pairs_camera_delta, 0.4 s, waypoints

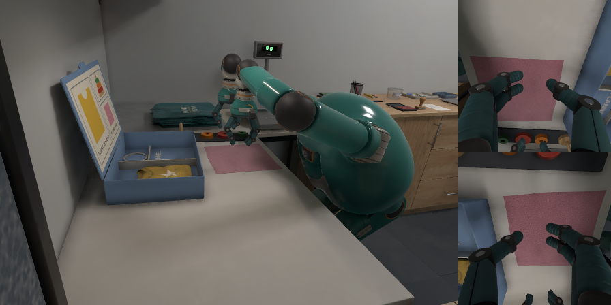R -9 -112 1164, -9 92 39, 97 -2 26, 35, tips 0 -27 146, 12 25 147, -12 25 146. L 39 -41 1008, -9 92 39, -96 2 -26, 35, tips 0 27 145, 12 -25 147, -12 -26 147. Base. Camera 1243, 4 -91 -40

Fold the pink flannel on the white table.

R: position x=+31 y=+11 z=+54 rotation rx=+0.9 ry=+0.6 rz=-2.9 grip=-1 thumb thumb_x=+0 thumb_y=+0 thumb_z=+0 index index_x=+0 index_y=+0 index_z=+0 middle middle_x=+0 middle_y=+0 middle_z=+0 | L: position x=+31 y=+20 z=+33 rotation rx=+0.7 ry=+0.6 rz=-2.8 grip=-1 thumb thumb_x=+0 thumb_y=+0 thumb_z=+0 index index_x=+0 index_y=+0 index_z=+0 middle middle_x=+0 middle_y=+0 middle_z=+0 | base forward=+0 left=+0 turn_left=+0.0
